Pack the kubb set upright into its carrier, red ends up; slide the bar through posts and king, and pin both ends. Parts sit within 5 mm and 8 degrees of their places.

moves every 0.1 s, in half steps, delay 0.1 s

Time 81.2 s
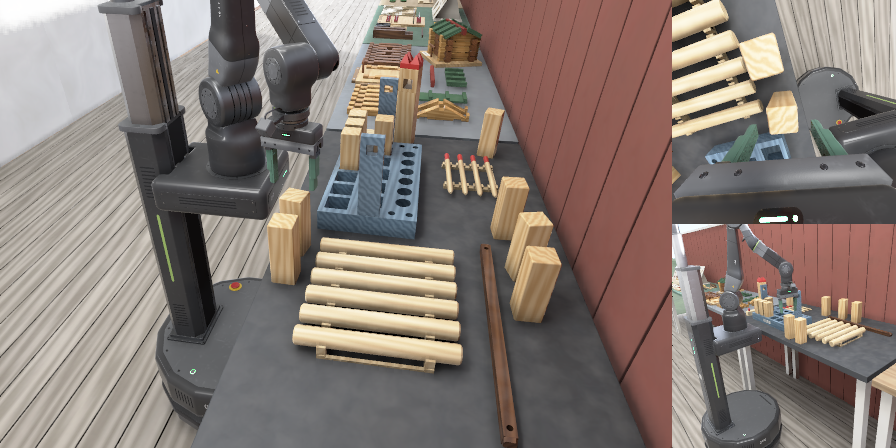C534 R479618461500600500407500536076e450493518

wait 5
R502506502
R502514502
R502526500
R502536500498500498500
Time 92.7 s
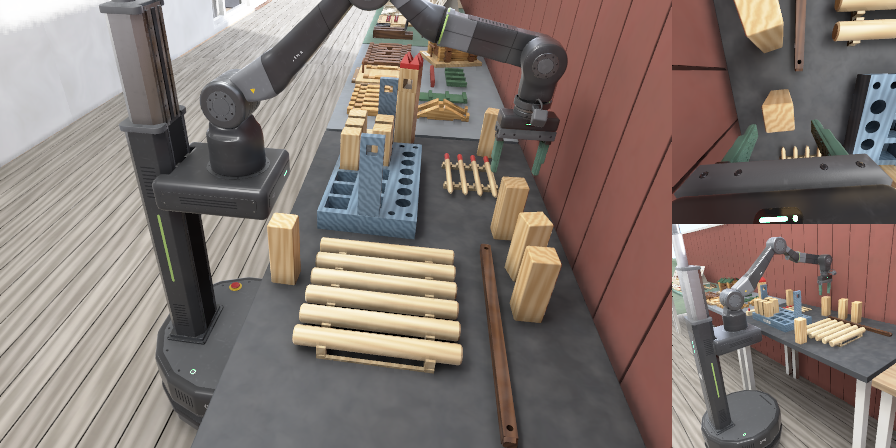C534 R598618477499600500401499511077e518532513

hold
hold
hold
hold
hold
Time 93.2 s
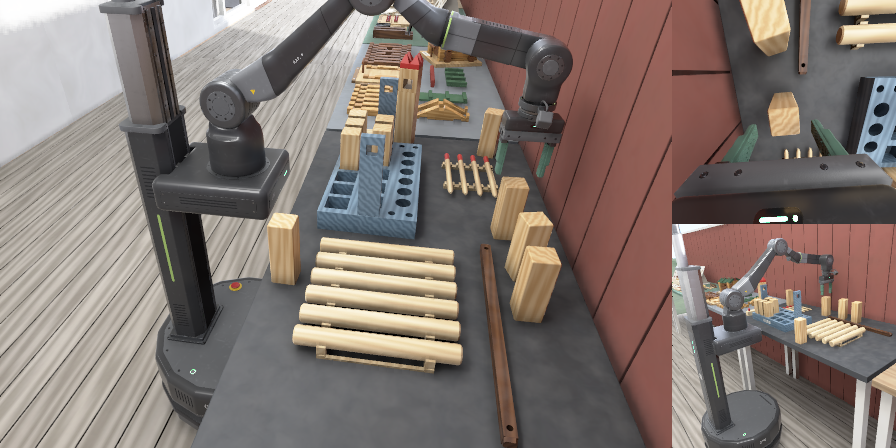C534 R599618476499600500401499511077e519532513

R498498504
hold
hold
hold
R498504502
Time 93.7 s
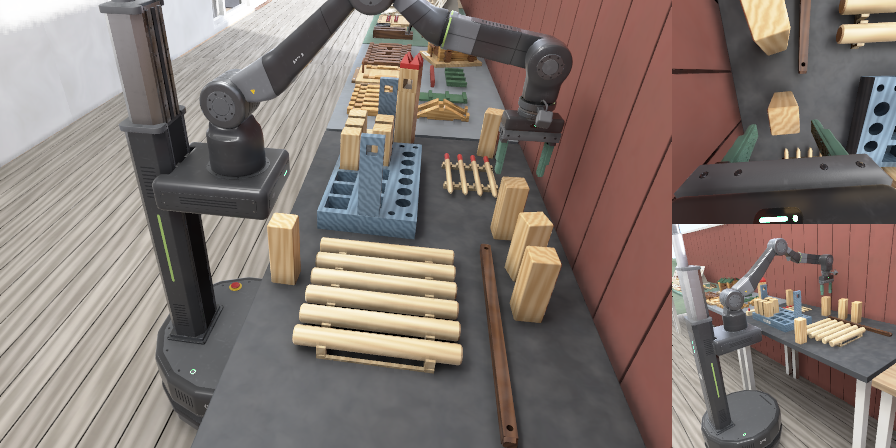C534 R599618476499600500401499511077e518532513

R498512502500500498500
R498526502500498498500
R498536502
R498540502
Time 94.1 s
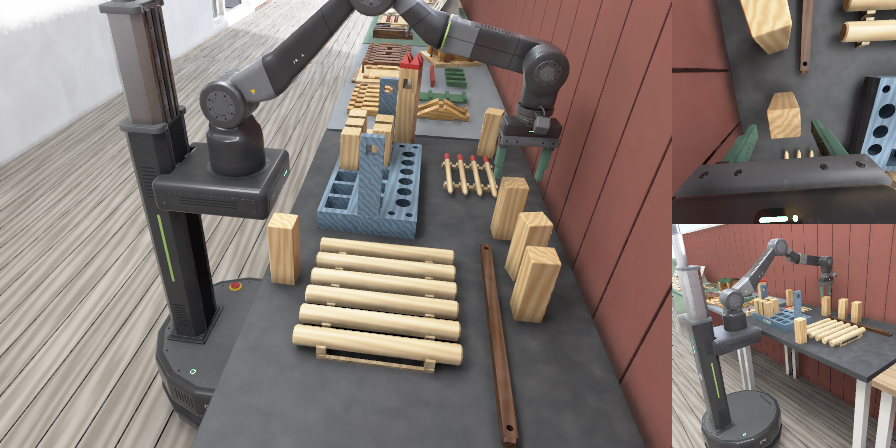C534 R599623476500600500401500510077e519533513

R498536500
R496528500
R498518500
R498508502
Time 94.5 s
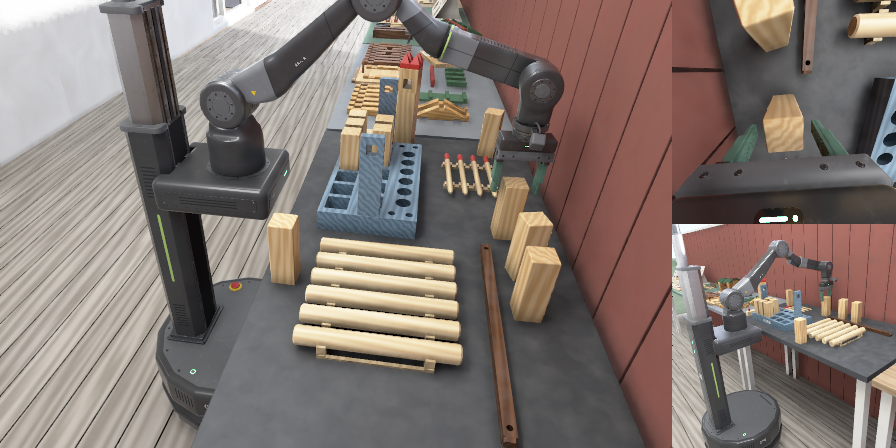C534 R599630476500600500401500510077e521536513

hold
hold
R498496500500500500460
R498496500500500500460
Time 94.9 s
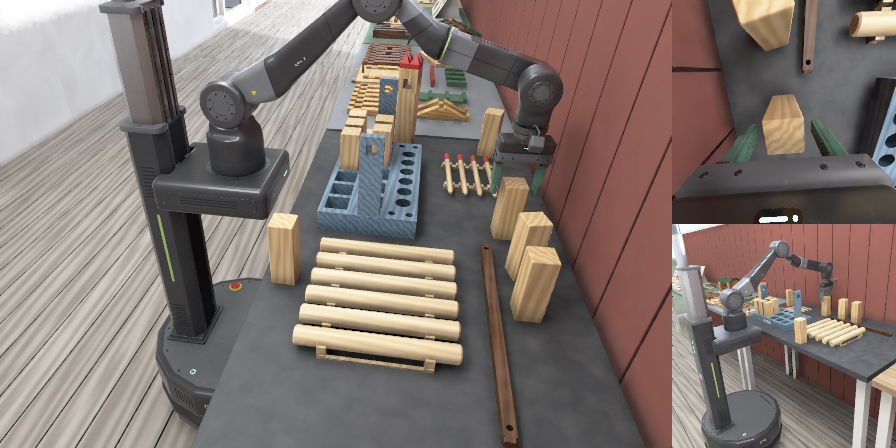C534 R599630476500600500401500510077e521536513

R498498500500500498460
hold
R498498500500500500460
R500498500500500500460
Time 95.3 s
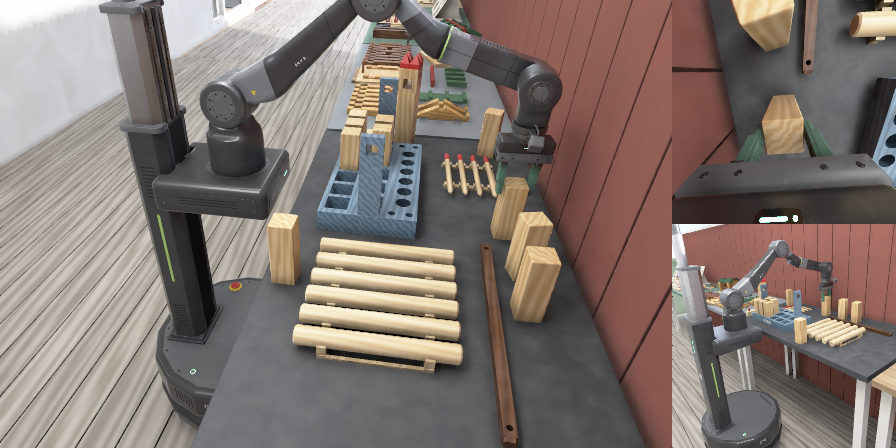C534 R599630476500600500401500510050e521535513

R498498502500500500490
R498498502500500500490
R498498502500500500490
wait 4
R498488500
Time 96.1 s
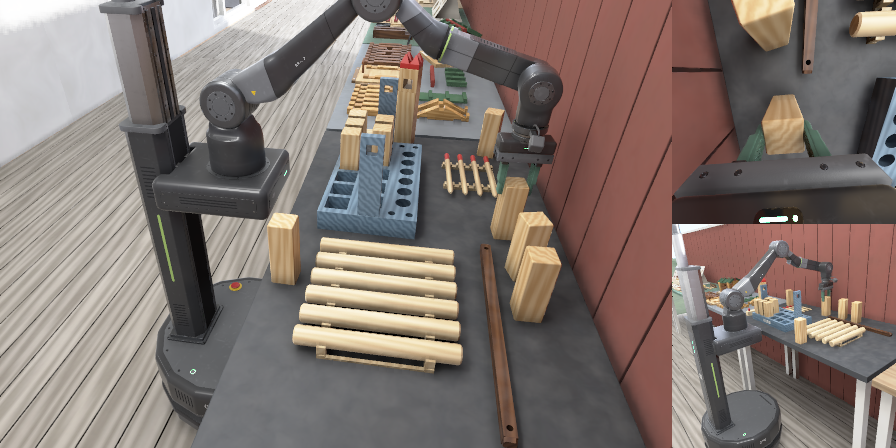C534 R599630476500600500401500510050e521535513

R498476500
R492458502
R480444509
R459438518
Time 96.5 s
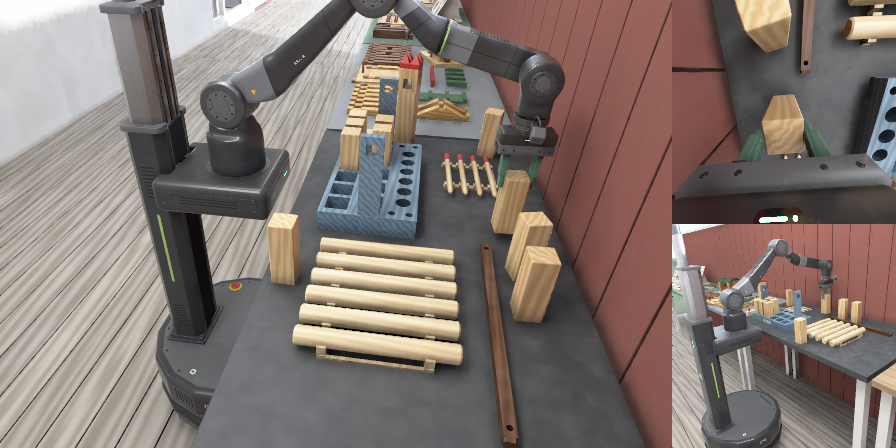C534 R596621477501600500401501510050e518531514

R435444528500502500500
R416458537
R404470541500502502500
R398480544500502502500
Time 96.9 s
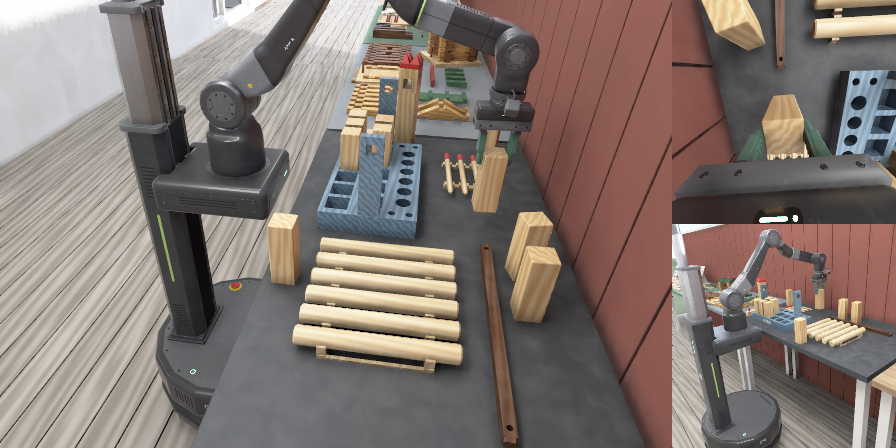C534 R578613485500600500401500512050e503516519

R398486544500504500500
R398492546
R396494546500502502500
R398494548500502502500
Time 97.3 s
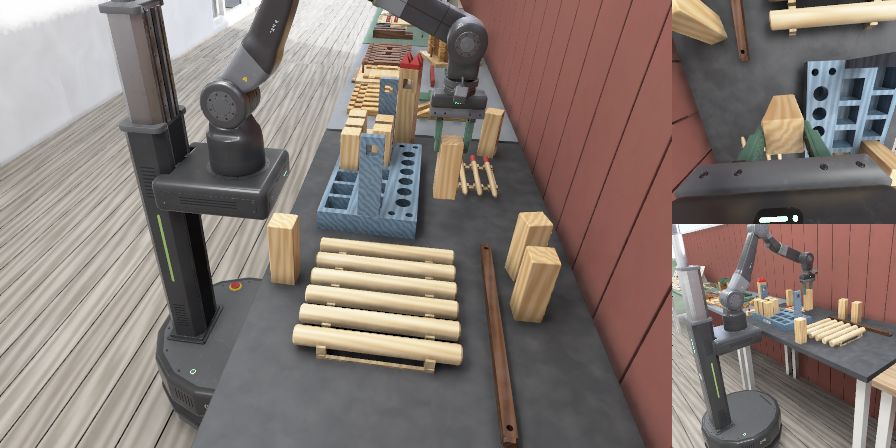C534 R556612495500600500401500514050e486504524

R401494552500502502500
R401492554
R403492555500502500500
R403492555500504500500
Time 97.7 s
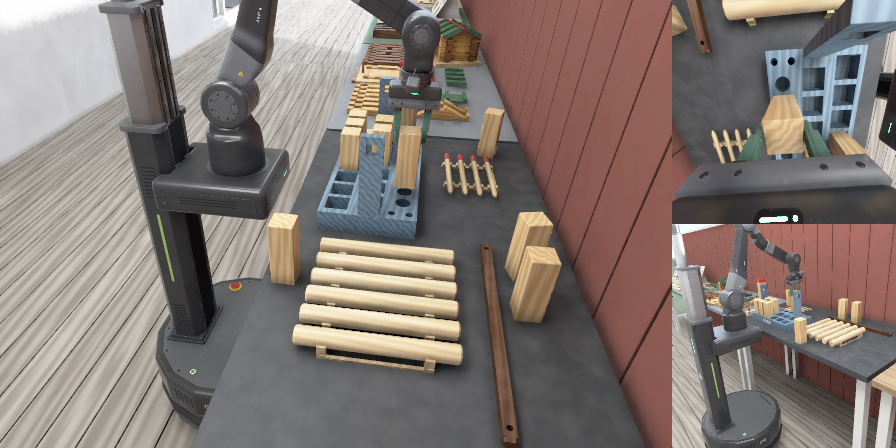C534 R538611505500600500401501515050e469496530

R403492555
R405494555502502502500
R409498553502502502500
R422504546
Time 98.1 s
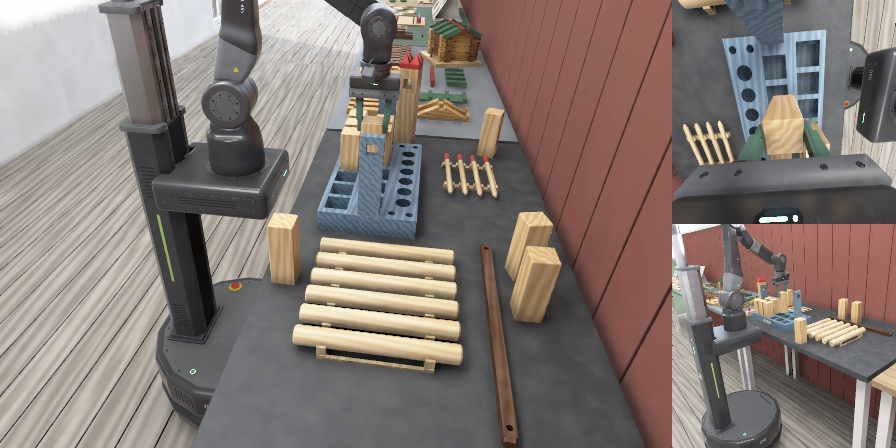C534 R517610517500600500402500517050e449491534

R438510538500502500500
R461514524
R479512513
R492508504
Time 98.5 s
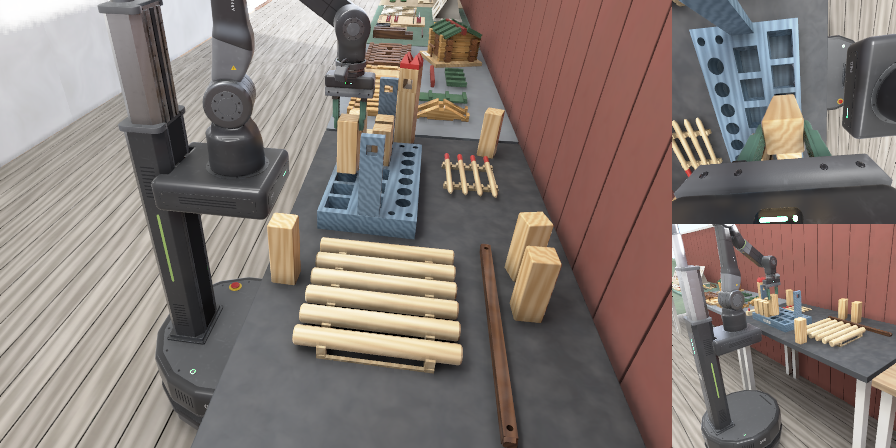C534 R508613522500600500402500518050e442491535

hold
hold
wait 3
R502500498
hold
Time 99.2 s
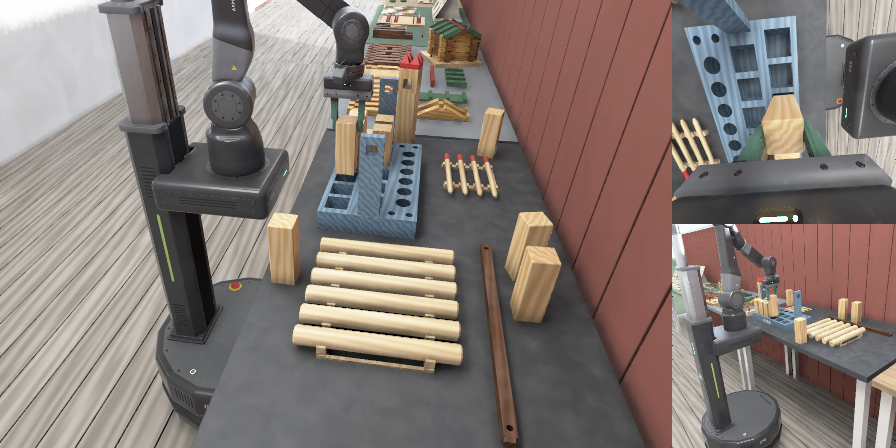C534 R508613522500600500402500518050e443491535

hold
hold
R498504502
R498510502
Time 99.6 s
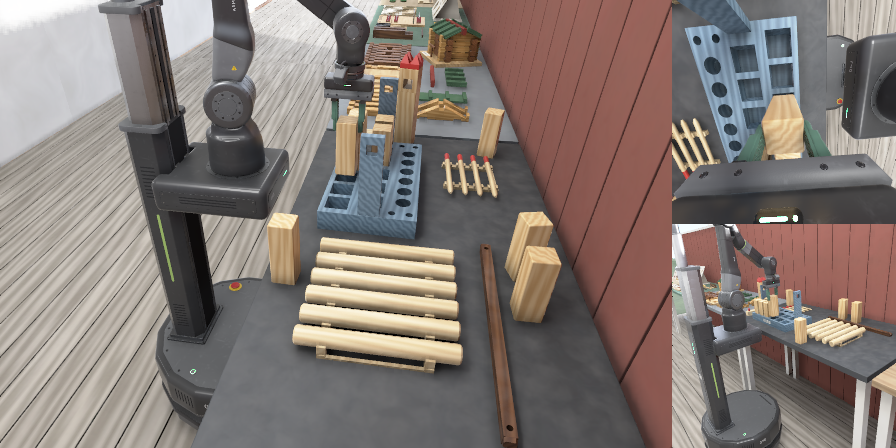C534 R508614522500600500402500518050e443491535

R500514502
R500514500
R500514500
R498514500
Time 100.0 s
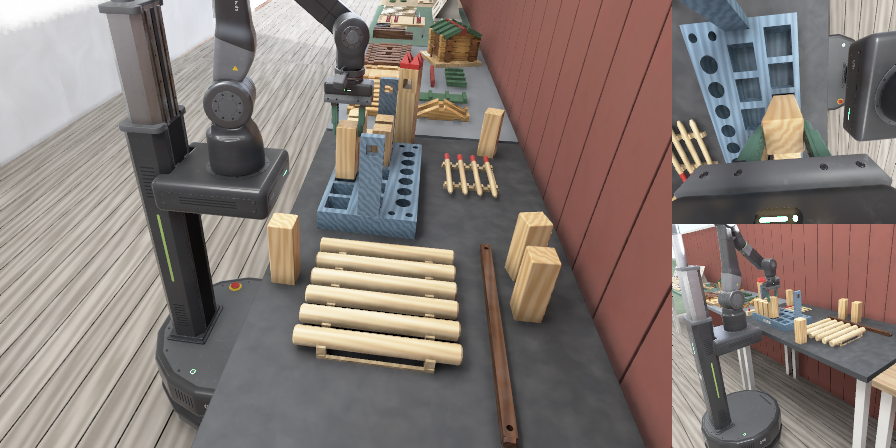C534 R508617523500600500402500518050e446491535

R498518500
R500522500
R500530500
R500534500
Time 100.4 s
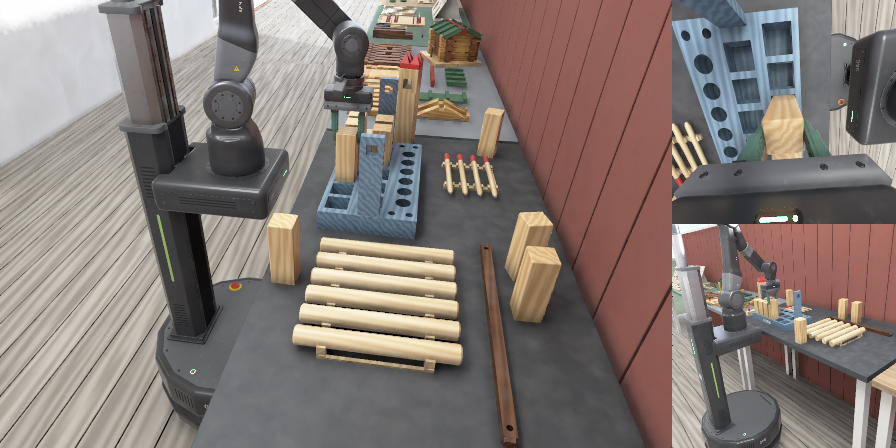C534 R508623523500600500402500518050e452492535

R498528500
R500518500
R498510500
hold
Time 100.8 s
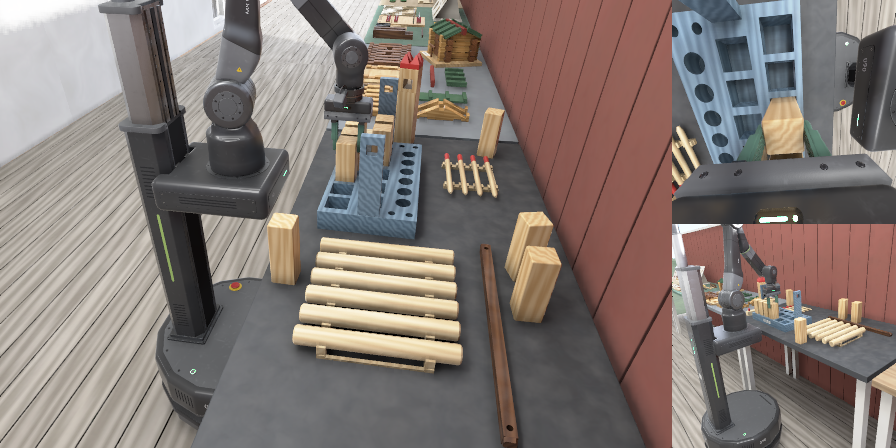C534 R508627523500600500402500518050e457493536

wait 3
R500498500500500500510
R500498500500500500507
hold
hold
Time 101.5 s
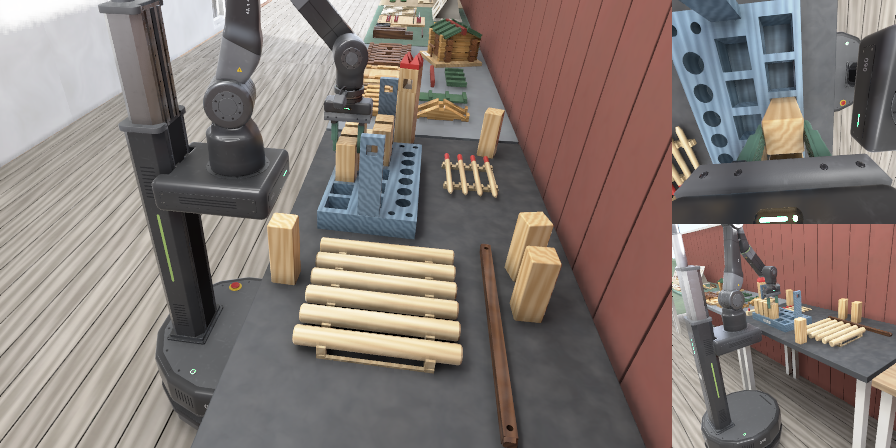C534 R508627523500600500402500518060e457493536

hold
R498490500
R498480498
R500464498
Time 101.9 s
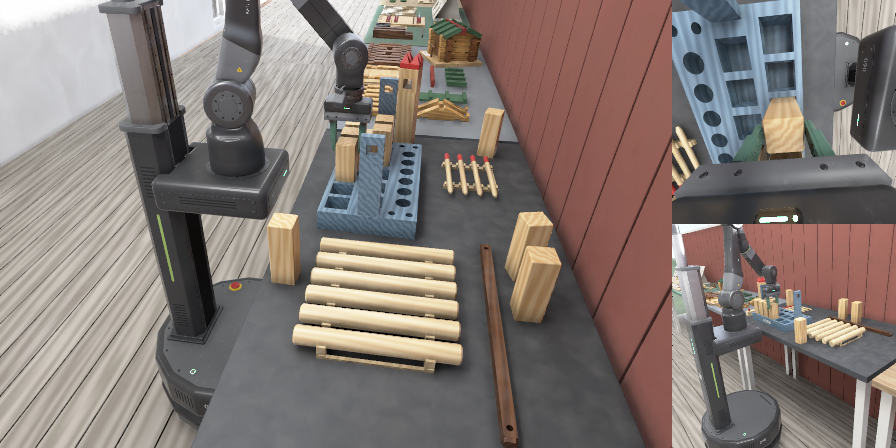C534 R508625523500600500402500518057e455492536

R500454498
R493456486
R486466469500500500519
R481478445
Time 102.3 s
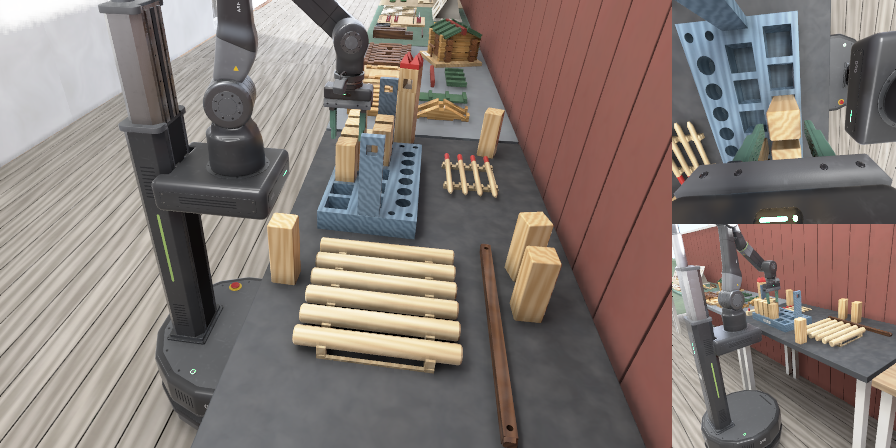C534 R507616519500600500402500518057e445491535

R472488425
R467494410
R462498402
R462502400
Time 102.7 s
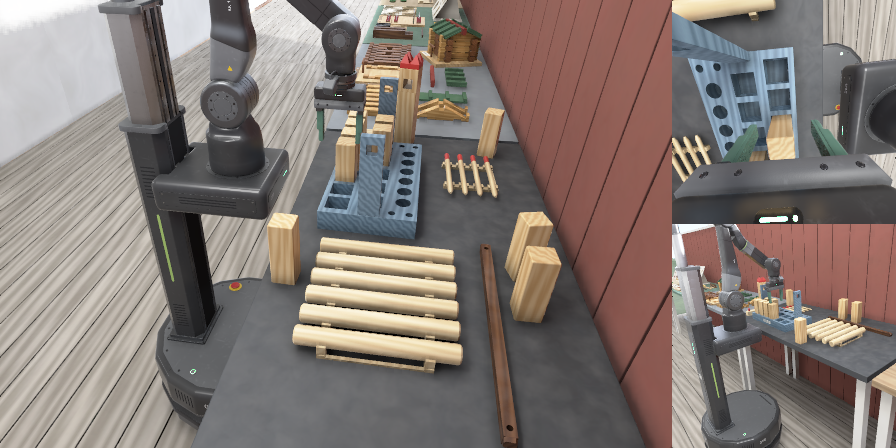C534 R501615504501600501402500518076e443491533

R460504398
R460504398
R462504398
R462506400
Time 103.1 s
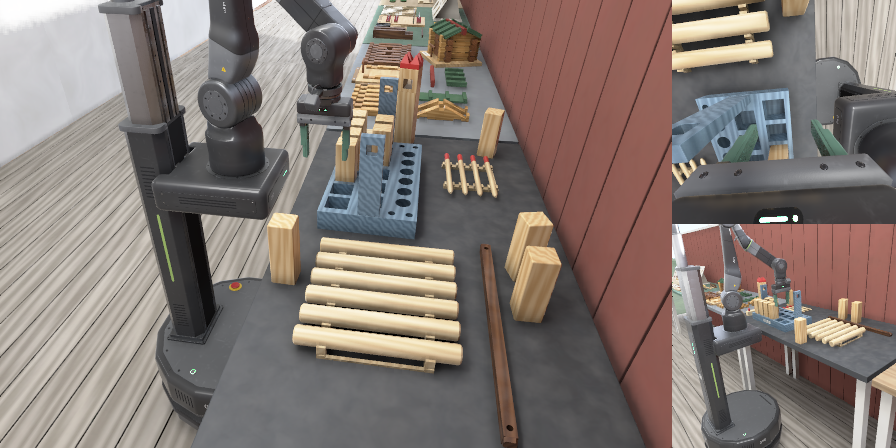C534 R492615480501600501402501518076e447491527

R460506400
R460504400
R462504398
R462506400
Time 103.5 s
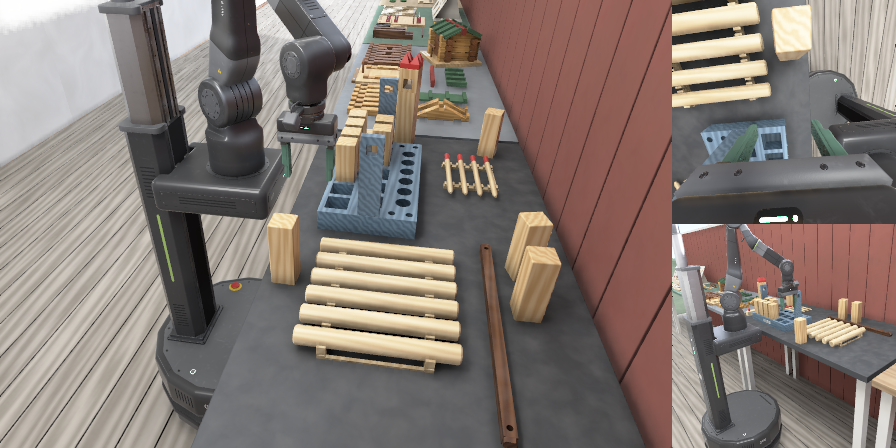C534 R485616461501600501402500518076e452493516

R465506406
R469504420
R474504435
R482502457
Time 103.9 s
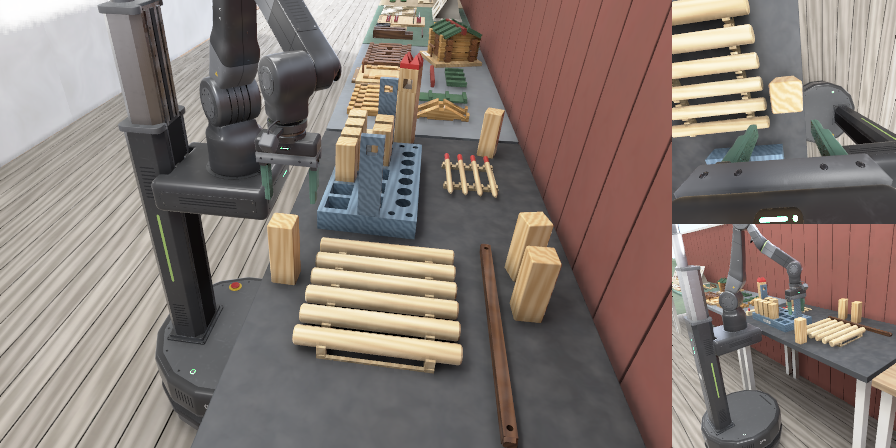C534 R477617440500600501402500518076e455496505

R491500474
R495500490
hold
R500498500500502500500
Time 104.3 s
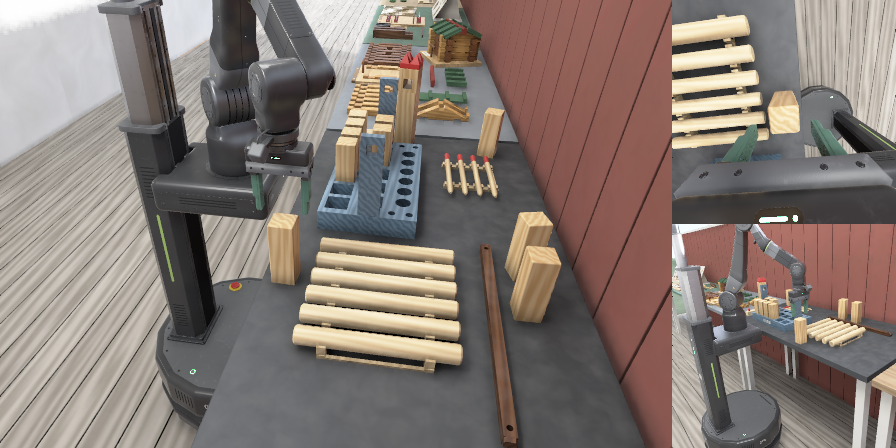C534 R476618437500600500402500518076e455497502

hold
R500500502
hold
hold
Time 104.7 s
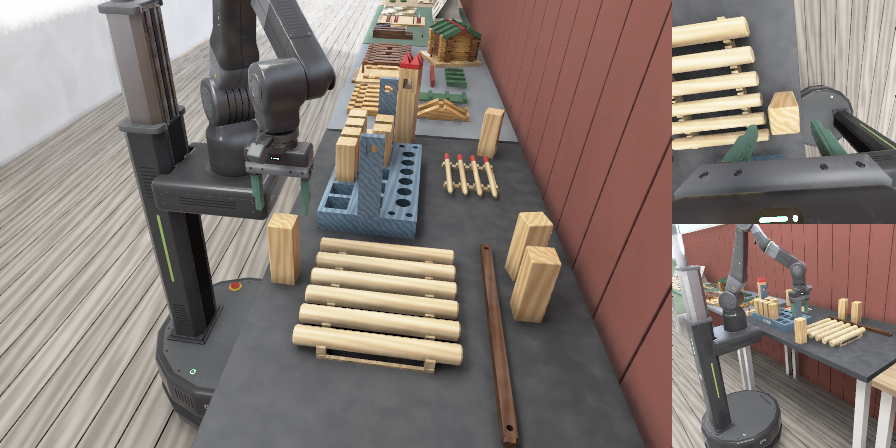C534 R476618436500600500402500519076e455497502

R500498504
hold
R500498504
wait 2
R498506502
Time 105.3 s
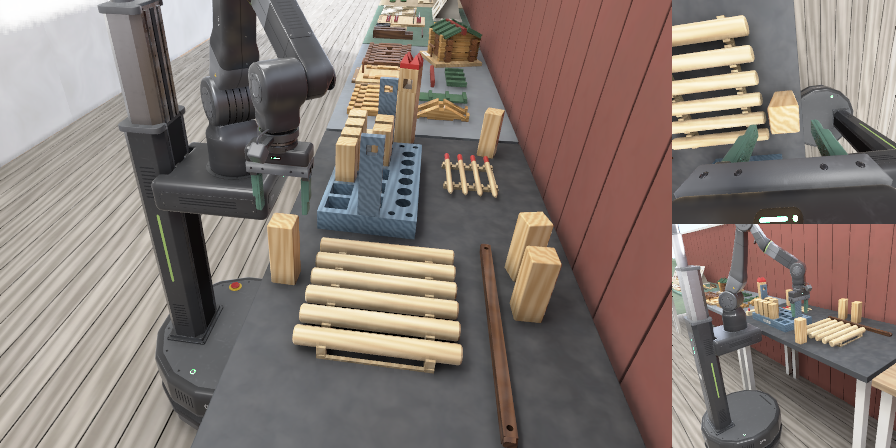C534 R476618437500600500402500519076e455497502

R498514502500498500500
R500526502
R500536502
R500540502
